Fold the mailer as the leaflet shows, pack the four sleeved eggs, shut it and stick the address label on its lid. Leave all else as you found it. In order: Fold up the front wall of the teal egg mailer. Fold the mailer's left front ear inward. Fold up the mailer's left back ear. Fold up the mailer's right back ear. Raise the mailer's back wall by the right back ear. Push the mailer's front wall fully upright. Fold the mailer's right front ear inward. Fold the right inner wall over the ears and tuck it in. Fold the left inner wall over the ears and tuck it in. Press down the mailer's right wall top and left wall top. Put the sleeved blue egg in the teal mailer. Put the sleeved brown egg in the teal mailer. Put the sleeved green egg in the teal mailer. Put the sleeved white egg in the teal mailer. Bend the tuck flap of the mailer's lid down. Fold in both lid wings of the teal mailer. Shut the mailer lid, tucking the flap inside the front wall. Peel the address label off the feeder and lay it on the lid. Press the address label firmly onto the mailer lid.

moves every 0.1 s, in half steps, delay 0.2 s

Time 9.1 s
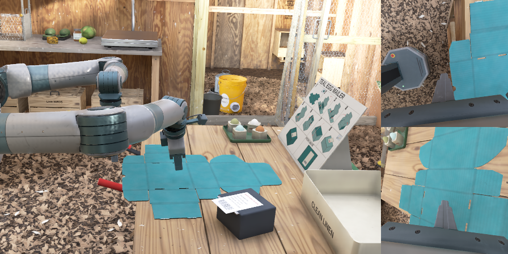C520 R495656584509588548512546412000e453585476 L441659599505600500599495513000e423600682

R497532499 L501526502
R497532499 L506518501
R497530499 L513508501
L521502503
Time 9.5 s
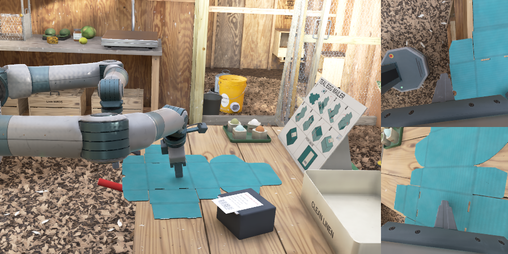C520 R495662584509587548512547413000e454589476 L442664600505600501599495513000e423603682

R497524499 L521498503
L517488504
L510476501
L511466502
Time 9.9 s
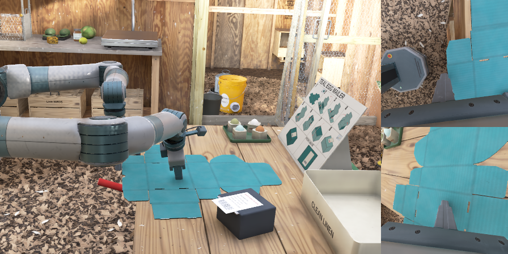C520 R495663584510587549512548413000e454590475 L444665600505600501599495513000e423603682

L513462501
L520454502499500498500
L528446503496500498500
L546440506492500495500
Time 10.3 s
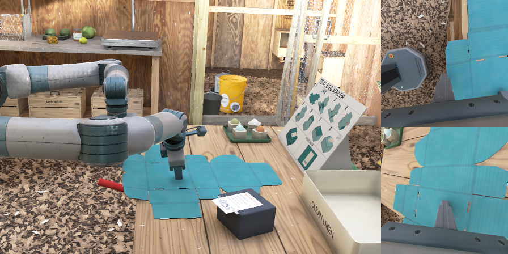C520 R495663584510586549512548413000e454590475 L445660600504600501599496513000e423600682

L562442508488500496500
L579454509485500495500
L589470510485500495500
L595492511483498496500
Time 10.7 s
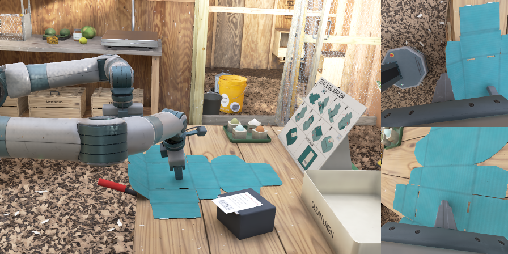C520 R495663584510586549512548413000e454590475 L452650601504600496599496513000e422596683

L591508513485498498500
L584522513487500499500
L577534513491500501500
L563540510
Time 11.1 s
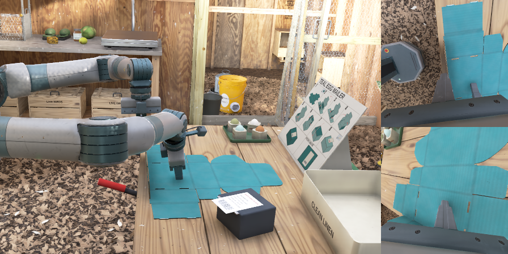C520 R495663584510586549512548413000e454590475 L467648603505599486599497514000e422599684

L545540507497500502500
L525528506
L514518503
hold
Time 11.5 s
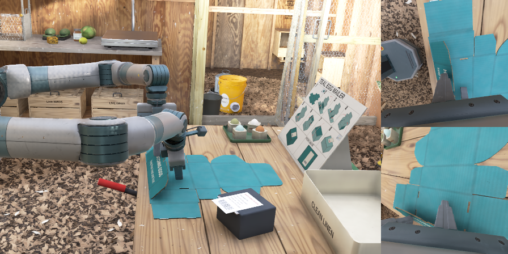C520 R495663584510586549512548413000e454590475 L476654604503598483599499513000e423603681

hold
hold
hold
hold
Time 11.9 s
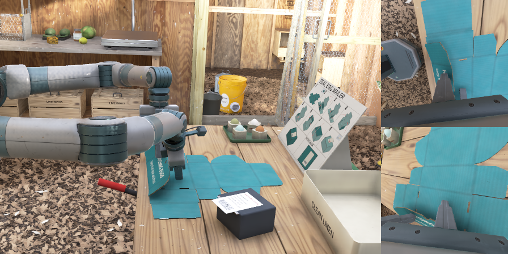C520 R495663584510586549512548413000e454590475 L477654604503598483599500513000e424603681

hold
hold
hold
hold
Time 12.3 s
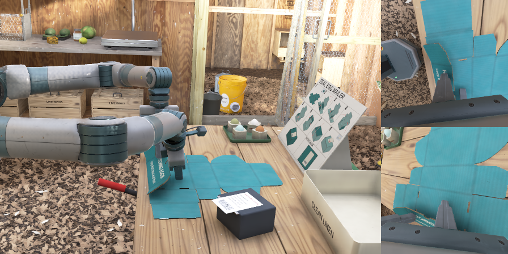C520 R495663584510586549512548413000e454590475 L477655604503598483599500513000e424603681

hold
hold
hold
L486488500502500496500
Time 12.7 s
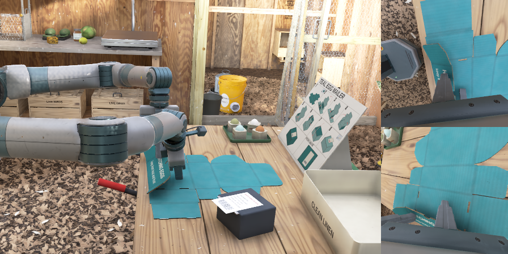C520 R495663584510586549512548413000e454590475 L477655604503598483599499513000e424603681

L464470499504502495500
L432460493508502495500
L410462493511502495500
L409480498512512493500
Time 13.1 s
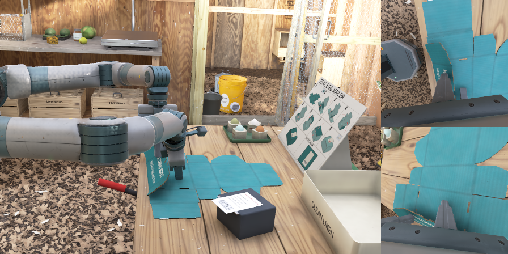C520 R495663584510586549512548413000e454590475 L474652604505599484599498513000e423600683

L424500508509522492500e483488525
L448514519506532491500
L466522524502538492500
L477524527499540491500
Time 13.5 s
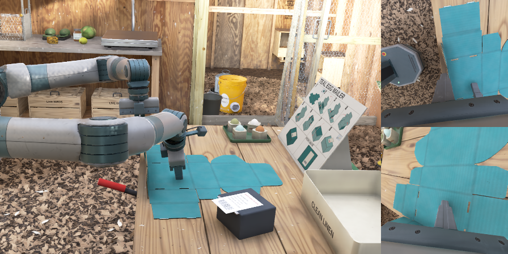C520 R495663584510586549512548413000e454590475 L460649604509599490600492505000e420598687

L481524526498542489500
L482522528500542488500
L484522527500542488500
L483524525498542489500
